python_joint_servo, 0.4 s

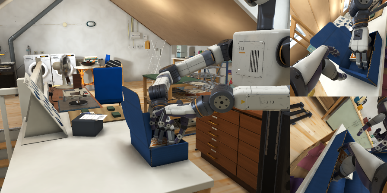R joints 68 16 -83 74 81 -46 -43, 597 70 864, 27 2 -96, -1 100 2, 96, tips 15 -13 122, 23 106 124, 7 107 125, -10 40 66, -22 39 59. L joints 62 56 -71 98 82 -26 -14, 629 173 964, 34 -26 -91, -61 68 -42, 73, tips 15 -3 125, 24 -90 125, 7 -93 125, -10 -40 66, -22 -39 59. Torso joints 709. Base. Camera 973 883 1264, -35 -91 -22, -93 36 -3
right.servo_j([1.184, 0.275, -1.444, 1.297, 1.421, -0.801, -0.747])
right.gripper.move(0.096)
right.move_thumb(0.015, -0.013, 0.122)
right.move_index(0.023, 0.106, 0.124)
right.move_middle(0.007, 0.107, 0.125)
right.move_ring(-0.010, 0.040, 0.066)
right.move_little(-0.022, 0.039, 0.059)
left.servo_j([1.079, 0.971, -1.243, 1.705, 1.439, -0.448, -0.248])
left.gripper.move(0.073)
left.move_thumb(0.015, -0.003, 0.125)
left.move_index(0.024, -0.090, 0.125)
left.move_middle(0.007, -0.093, 0.125)
left.move_ring(-0.010, -0.040, 0.066)
left.move_little(-0.022, -0.039, 0.059)
torso.move(0.709)
base.move(0.000, 0.000, 0.000)

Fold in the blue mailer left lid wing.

right.servo_j([1.172, 0.261, -1.458, 1.265, 1.416, -0.803, -0.760])
right.gripper.move(0.089)
right.move_thumb(0.020, -0.009, 0.123)
right.move_index(0.026, 0.091, 0.127)
right.move_little(-0.021, 0.039, 0.059)
left.servo_j([1.010, 0.982, -1.091, 1.541, 1.939, -0.678, -0.793])
left.move_index(0.024, -0.091, 0.126)
left.move_middle(0.006, -0.091, 0.125)
left.move_little(-0.022, -0.040, 0.060)
